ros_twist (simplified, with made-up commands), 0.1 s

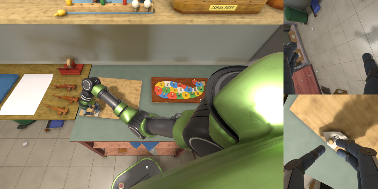R 580 34 62, 0 0 -100, 22 -97 0, 21, tips 0 -20 146, 12 19 147, -12 19 147. L 189 527 2, 59 14 -80, -72 -36 -60, 126, tips 0 75 145, 12 -74 147, -12 -74 147. Base. Head -32 56. Camera 93 -36 819, 47 -30 -83, -53 -85 0

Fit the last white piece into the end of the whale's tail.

right_twist: {linear: {x: -0.003, y: -0.001, z: -0.053}, angular: {x: 0.00, y: 0.00, z: 0.00}}
right_gripper: {position: 0.011}
right_thumb: {thumb_x: 0.000, thumb_y: 0.024, thumb_z: -0.005}
right_index: {index_x: 0.000, index_y: -0.021, index_z: -0.004}
right_middle: {middle_x: 0.000, middle_y: -0.021, middle_z: -0.004}
left_twist: {linear: {x: 0.000, y: 0.000, z: 0.000}, angular: {x: 0.00, y: 0.00, z: 0.00}}
left_gripper: {position: 0.126}
left_thumb: {thumb_x: 0.000, thumb_y: 0.000, thumb_z: 0.000}
left_index: {index_x: 0.000, index_y: 0.000, index_z: 0.000}
left_middle: {middle_x: 0.000, middle_y: 0.000, middle_z: 0.000}
cmd_vel: {linear: {x: 0.000, y: 0.000}, angular: {z: 0.00}}
head: {pan: 0.00, tilt: 0.00}
